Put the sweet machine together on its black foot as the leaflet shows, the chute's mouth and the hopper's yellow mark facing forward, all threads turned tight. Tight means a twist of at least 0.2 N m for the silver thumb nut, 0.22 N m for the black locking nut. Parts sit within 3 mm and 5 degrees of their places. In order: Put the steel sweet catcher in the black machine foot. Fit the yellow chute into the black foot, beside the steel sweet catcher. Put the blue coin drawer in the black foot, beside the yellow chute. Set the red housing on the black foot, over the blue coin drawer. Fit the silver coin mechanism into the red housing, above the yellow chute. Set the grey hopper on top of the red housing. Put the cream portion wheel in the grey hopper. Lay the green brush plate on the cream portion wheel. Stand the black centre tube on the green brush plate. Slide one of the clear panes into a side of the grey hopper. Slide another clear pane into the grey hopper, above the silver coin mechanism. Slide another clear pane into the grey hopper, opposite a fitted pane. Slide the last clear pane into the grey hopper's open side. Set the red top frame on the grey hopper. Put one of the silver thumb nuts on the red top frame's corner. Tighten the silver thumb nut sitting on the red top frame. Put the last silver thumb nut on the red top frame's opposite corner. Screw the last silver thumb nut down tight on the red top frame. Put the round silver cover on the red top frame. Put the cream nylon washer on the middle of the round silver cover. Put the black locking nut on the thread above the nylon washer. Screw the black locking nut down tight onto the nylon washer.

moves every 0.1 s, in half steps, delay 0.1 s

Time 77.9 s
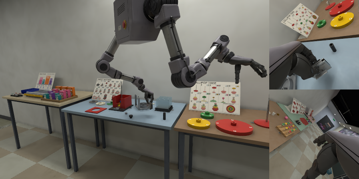C511 R650533459520592467590470469096t515488623i526605624m505606625r484606622l460602603e557526434 L525593586500600499409500459005t515463624i521442625m505442625r488459557l473461552e440512539

L471448533502462500500
L471448533500464500500
L471450533500466500500r500499499l500499499
L476456529500468500500
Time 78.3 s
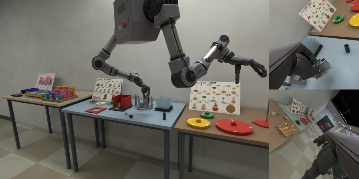C511 R650533459520592467590470469096t515488623i526605624m505606625r484606622l460602603e557526434 L519582593500600500422500437005t515463624i521442625m505442625r488457556l472460551e432506543

L483466522500476500500
L492484511502488500500
hold
hold
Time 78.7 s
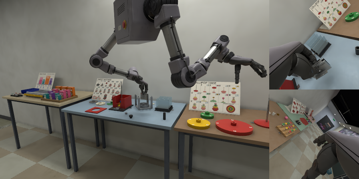C511 R650533459520592467590470469096t515488623i526605624m505606625r484606622l460602603e557526434 L517579595500600500428500431005t515463624i521442625m505442625r488457556l472460551e430504545

hold
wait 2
L498500502
hold
hold
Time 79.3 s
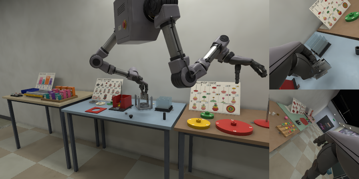C511 R650533459520592467590470469096t515488623i526605624m505606625r484606622l460602603e557526434 L517579595500600500428500431005t515463624i521442625m505442625r488457556l472460551e430504545

hold
B500501501
Lt505471486 B501507505
B502518513
B503531523
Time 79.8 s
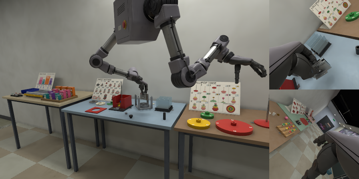C511 R650533464520592467591469471096t515488623i526605624m505606625r484606622l460602603e557526438 L514580598500600500429500429005t515463624i521442625m505442625r488457556l472460551e428504547

B504543532
B505552539
B506560544
B506563546
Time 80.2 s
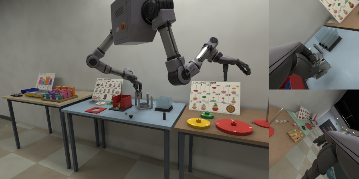C511 R644533500524592469593470481096t515488623i526605624m505606625r484606622l460602603e555526464 L496579619500600500437500422005t515463624i521442625m505442625r488457556l472460551e415504558

B505565548
B505563548
B505558544
B505551538
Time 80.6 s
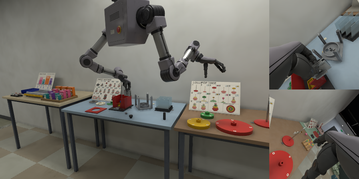C511 R634534540527592472595470492096t515488623i526605624m505606625r484606622l460602603e549526497 L472579639500600500447500415005t515463624i521442625m505442625r488457556l472460551e398504571

B504541531
B503529522
B502517513
hold
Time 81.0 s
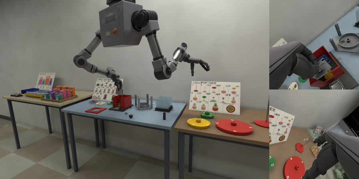C511 R624534567530592475595470501096t515488623i526605624m505606625r484606622l460602603e544526513 L453579652500600500455500411005t515463624i521442625m505442625r488457556l472460551e388504576

hold
hold
hold
hold
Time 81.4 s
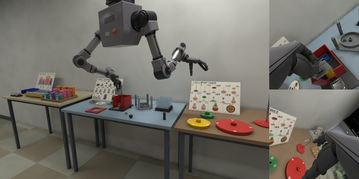C511 R624533567530592475595470501096t515488623i526605624m505606625r484606622l460602603e545526513 L454579651500600500455500411005t515463624i521442625m505442625r488457556l472460551e388504576

hold
L497518496500498500500
L493534493
L495526493
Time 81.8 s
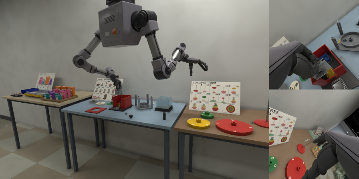C511 R624533567530592475595470501096t515488623i526605624m505606625r484606622l460602603e545526513 L453582651500600500456500410005t515463624i521442625m505442625r488457556l472460551e389505575

hold
L500500500
hold
hold
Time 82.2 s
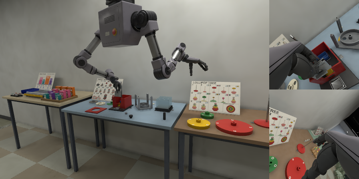C511 R624533567530592475595470501096t515488623i526605624m505606625r484606622l460602603e545526513 L453584650500600500456500410005t515463624i521442625m505442625r488457556l472460551e390505574

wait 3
L502498500
hold
L502498500
Lt504471487i499518492m500514493
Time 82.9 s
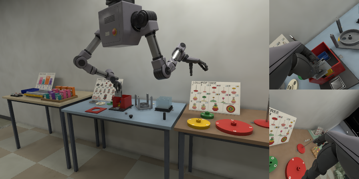C511 R624533567530592475595470501096t515488623i526605624m505606625r484606622l460602603e545526513 L453584650500600500456500410005t515463624i521442625m505442625r488457556l472460551e390505574

hold
hold
L500506500502502498500
L498512498507506495500
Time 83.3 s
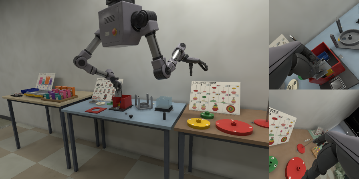C511 R624533567530592475595470501096t515488623i526605624m505606625r484606622l460602603e545526513 L453585650501600501455501411005t515463624i521442625m505442625r488457556l472460551e390505574

hold
L498502500
hold
hold
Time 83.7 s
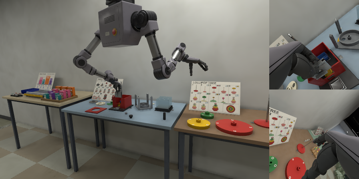C511 R624533567530592475595470501096t515488623i526605624m505606625r484606622l460602603e545526513 L453586650502600503453504412005t515463624i521442625m505442625r488457556l472460551e390505574

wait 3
L500502500
L500506500
L500508500
L500510500
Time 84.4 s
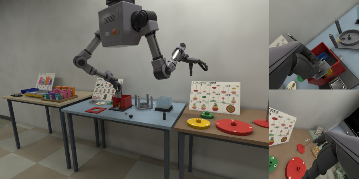C511 R624533567530592475595470501096t515488623i526605624m505606625r484606622l460602603e545526513 L453587650502600503453504412005t515463624i521442625m505442625r488457556l472460551e390505574

L500512500
L500510500
L500510500
L498510500
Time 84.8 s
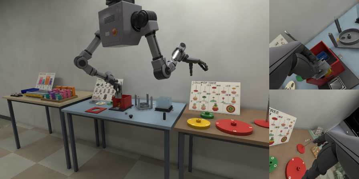C511 R624533567530592475595470501096t515488623i526605624m505606625r484606622l460602603e545526513 L453590650502600503453504412005t515463624i521442625m505442625r488457556l472460551e392506574

L500508500
hold
hold
hold
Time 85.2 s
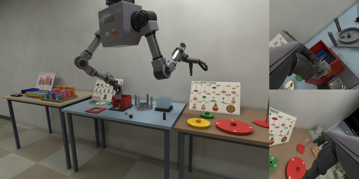C511 R624533567530592475595470501096t515488623i526605624m505606625r484606622l460602603e545526513 L453591650502600503453504412005t515463624i521442625m505442625r488457556l472460551e392507574

L500512500
L500526500
L500532500
L500530500
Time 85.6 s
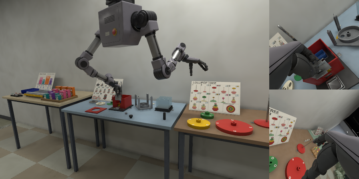C511 R624533567530592475595469501096t515488623i526605624m505606625r484606622l460602603e545526513 L453595650502600503453504412005t515463624i521442625m505442625r488457556l472460551e394509574

L500530500
L500528500
L500518500
hold
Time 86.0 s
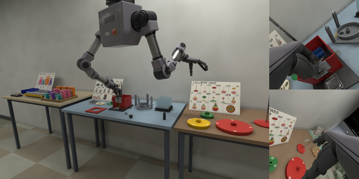C511 R624533567530592475595469501096t515488623i526605624m505606625r484606622l460602603e544526513 L453601650502600503453504412005t515463624i521442625m505442625r488457556l472460551e397511575

L500498500502500498500
hold
hold
L500500500
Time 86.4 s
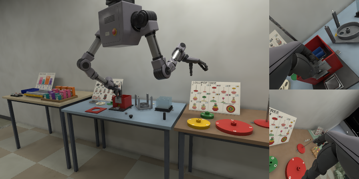C511 R624533567530592475595470501096t515488623i526605624m505606625r484606622l460602603e545526513 L453601650503600504453505412005t515463624i521442625m505442625r488457556l472460551e397511575

L500502500
L500504500
L500506502
L500506502
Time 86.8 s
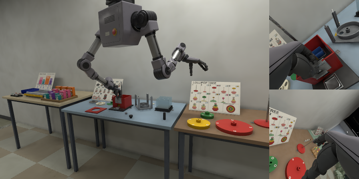C511 R624533567530592475595470501096t515488623i526605624m505606625r484606622l460602603e545526513 L453602650503600504453505412005t515463624i521442625m505442625r488457556l472460551e397511575

L500504500
hold
L500498500
hold
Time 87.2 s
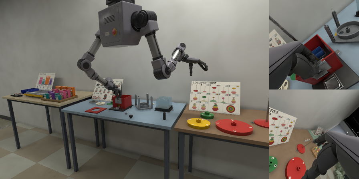C511 R624533567530592475595470501096t515488623i526605624m505606625r484606622l460602603e545526513 L453602650503600504453505412005t515463624i521442625m505442625r488457556l472460551e397511575

L500500500
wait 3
Lt504475489i499516493m500512494
Lt501489497i499507498m500505498
L502500498t500501500i500499500m500499500
hold
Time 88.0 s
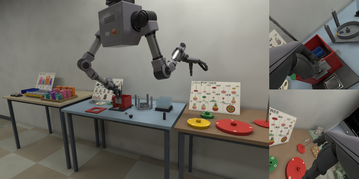C511 R624533567530592475595470501096t515488623i526605624m505606625r484606622l460602603e545526513 L453602650503600504453505412007t515464624i521442625m505442625r488457556l472460551e397511575

Li500499500m500499500
Lt500500499i500499500
Lt500502500i500498500m500498500
Lt500506500i501494500m500494500r500501502l500501502
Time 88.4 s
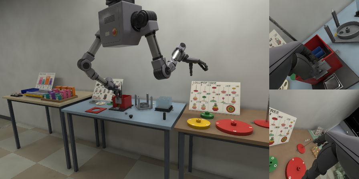C511 R624533567530592475595470501096t515488623i526605624m505606625r484606622l460602603e545526513 L453602650503600504453505412011t515466624i522439626m505440625r488457556l472460551e397511575

Li500495500m500494500r500502506l500501504
Li500497500m500497500r500503507l501502505
Lt500501500r500502506l500502505
L504484499i500501500m500501500r500501505l500501504
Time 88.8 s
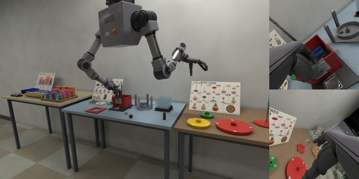C511 R624533567530592475595470501096t515488623i526605624m505606625r484606622l460602603e545526513 L453602650503600504453505412021t515471624i522435626m505435625r489460562l473462555e397511575

L511464495l500500503
L532462484l500500502
L554474473
L561484470
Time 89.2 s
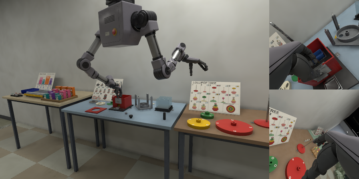C511 R624534567530592475595470501096t515488623i526605624m505606625r484606622l460602603e544526513 L457596648503600504453505412020t515471624i522436626m505436625r489460566l473462559e401511568

L550490476
L528494488
L511498495
hold
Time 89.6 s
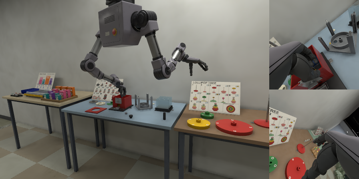C511 R624533567530592475595469501096t515488623i526605624m505606625r484606622l460602603e544526513 L466594644503600504453505412020t515471624i522436626m505436625r489460566l473462559e408513563

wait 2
Lt500501500i500499500
Lt500507502i501491502m500506495
Lt500521503i502476503m500518480
Lt501530501i503469501m500521463
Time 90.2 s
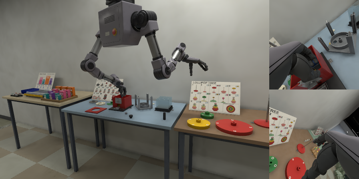C511 R624533567530592475595470501096t515488623i526605624m505606625r484606622l460602603e545526513 L466594644503600504453505412029t515479626i523425628m505444618r489460566l473462559e408513563

Lt500533497i503470497m500514460
Lt500523496m500503474
Lm500501488
Lm500500495
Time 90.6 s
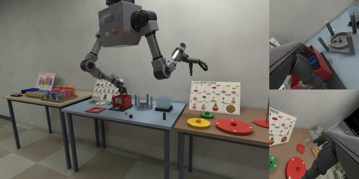C511 R624533567530592475595470501096t515488623i526605624m505606625r484606622l460602603e545526513 L466594644503600504453505412068t515511623i526397625m505457579r489460566l473462559e408513563

Lm500499496
L510500503498506500500t500497501i500502500
L533500510492518497500t500493501i499506500
L562500518488530496500t500490501i499509500
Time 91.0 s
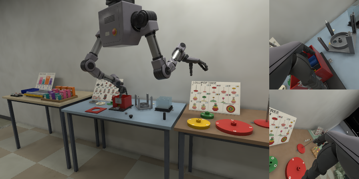C511 R624533567530592475595470501096t515488623i526605624m505606625r484606622l460602603e545526513 L468595644503600503451504413068t515511623i525400626m505456575r489460566l473462559e409514565

L586500524485540494500t500489500i499508499
L599500527481548493500t500490500i499508499
L603498530478552495500t500490500i499509500
L607502530476554497500t500489500i499510500
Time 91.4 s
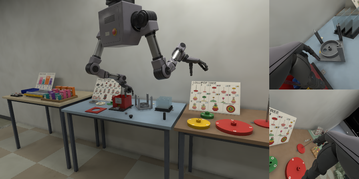C511 R624533567530592475595469501096t515488623i526605624m505606625r484606622l460602603e544526513 L489595649506599487423496436046t515496624i524412625m505456575r489460566l473462559e419523580

L605516530478552499500t500489500i499510500
L597530527480548499500t500489500i499511500
L586544524482542502500t500490500i499511500
L570550519484534502500t500492500i500505500
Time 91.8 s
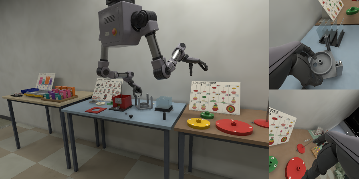C511 R624533567530592475595469501096t515488623i526605624m505606625r484606622l460602603e544526513 L507599653500596474407490464029t515484624i523424626m505456575r489460566l473462559e439529600

L554544515488526502500i500504500
L535528511494516501500t500498499i499507499m500500499
L516514504498508502500t500502500i500501500m500501500
Lt500499500i500500501
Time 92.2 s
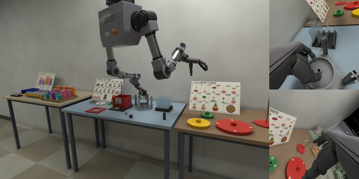C511 R624533567530592475595469501096t515488623i526605624m505606625r484606622l460602603e544526513 L517607656494594467403487481019t515478624i522432625m505456574r489460566l473462559e452528611

L500500500500500500500t500491499i499507499m500500499r500500499l500500499
L500500500t500500501i500499500m500499500r500500501l500500501
Lt500500501i500498500l500500501
Lt500503501m500500501r500500501
